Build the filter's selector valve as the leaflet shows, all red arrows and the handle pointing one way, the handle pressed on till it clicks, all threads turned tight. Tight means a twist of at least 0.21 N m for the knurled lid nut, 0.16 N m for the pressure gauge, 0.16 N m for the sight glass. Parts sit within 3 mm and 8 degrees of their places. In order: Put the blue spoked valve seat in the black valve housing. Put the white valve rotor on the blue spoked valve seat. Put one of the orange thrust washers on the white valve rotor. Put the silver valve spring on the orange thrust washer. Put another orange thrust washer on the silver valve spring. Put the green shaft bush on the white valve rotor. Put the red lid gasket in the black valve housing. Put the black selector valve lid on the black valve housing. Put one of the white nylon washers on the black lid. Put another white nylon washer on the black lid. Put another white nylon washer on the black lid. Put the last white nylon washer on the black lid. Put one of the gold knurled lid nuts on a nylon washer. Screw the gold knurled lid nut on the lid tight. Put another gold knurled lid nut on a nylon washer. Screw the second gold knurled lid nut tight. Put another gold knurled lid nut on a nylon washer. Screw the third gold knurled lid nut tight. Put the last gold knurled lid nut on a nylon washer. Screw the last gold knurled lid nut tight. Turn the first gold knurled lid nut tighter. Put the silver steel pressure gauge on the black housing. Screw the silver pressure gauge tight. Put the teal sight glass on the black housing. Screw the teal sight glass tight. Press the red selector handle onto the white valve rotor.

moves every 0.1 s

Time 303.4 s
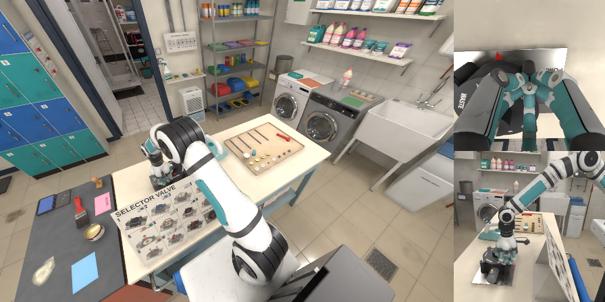C544 R408691382500600499407500536018t500484646i516495647m509514646r489514647l484495646e469568328 E467544

R501500499
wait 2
Rt500505498i493504496m496493496r506494496l507502497
Rt500499500i499500500m500499500r501500500l501500500
Ri501500500m500501500r500501500l499500500
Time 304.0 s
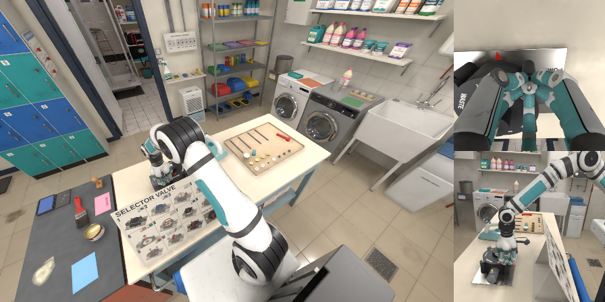C544 R408691382500600499407500536020t500482647i517495648m510514647r489514647l483495647e469568328 E467544

Rm500501500
Rt500500499i500500499m500501499r499501500l499500499
Rt500499499i501500499m501501499r499502500
Rt500495499i505499499m503504499r497505500l495498499
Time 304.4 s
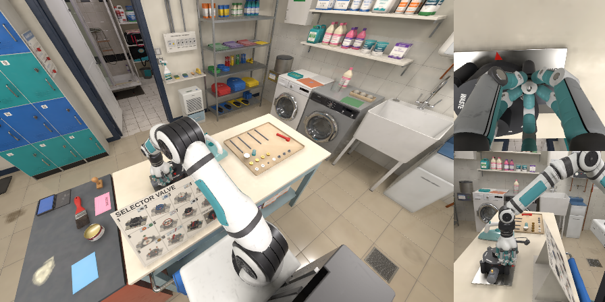C544 R408691382500600499407500536021t500481647i518494647m511516646r488515646l482495646e469568328 E467544

Rt500493500i507498499m504505500r495507500l493497500
Ri506498500m503504501r495508501l494498501
Rt500498500i503499500m502502501l497499501
Rr497505501
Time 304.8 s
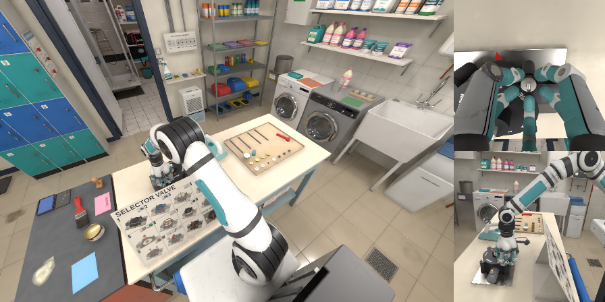C544 R408692382500600499407500536034t500475646i524493646m514520646r484521646l477493646e469568328 E467544

hold
Ri499500500
Rr499501501
Rr500501501l500500501
R502494500r501499500
R502484500i499500500m499498500l501500500
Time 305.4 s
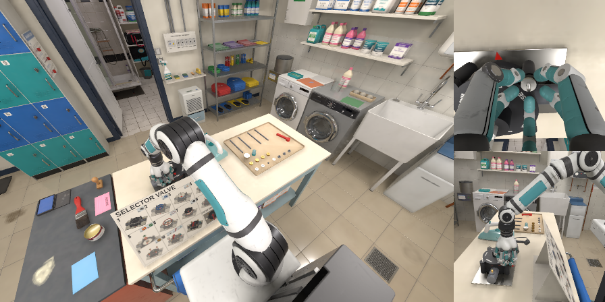C544 R408691382500600499407500536035t500476646i523493646m514520646r484523647l477493647e469567327 E467544

R509477504t500504498i494502497m496494497r504494497l506502497
R521476510t500508497i489504495m493490495r507490495l511504494
R535481518500501500500t500500501i501500501m501501501r501499501l499500501
R544487523t500498501i501500501m501501501r499501501l499500501
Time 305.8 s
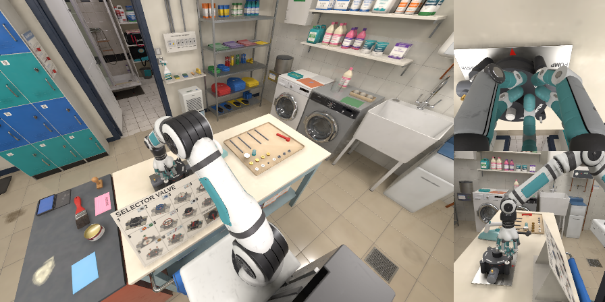C544 R416682387499600499407500537021t500481644i516495643m510513644r488516644l484495643e476561327 E467544

R549493526t500495502i507498503m504506503r497503503l493498503
R550496526500501500500r499501501
R551497526i503499501l497499501
R551498526500501499500
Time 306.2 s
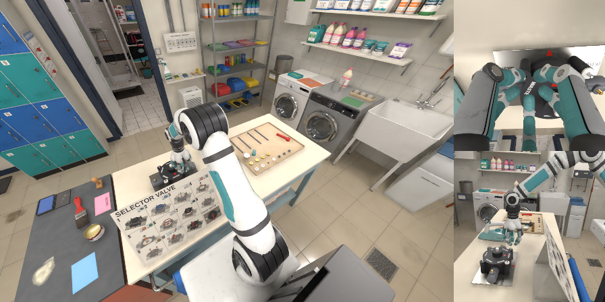C545 R437680398499600499407500538031t500476646i522493646m513519646r486519646l477493646e485558331 E467544

R551499525500501499500
R552500523
R553500521500502500500
R554501519
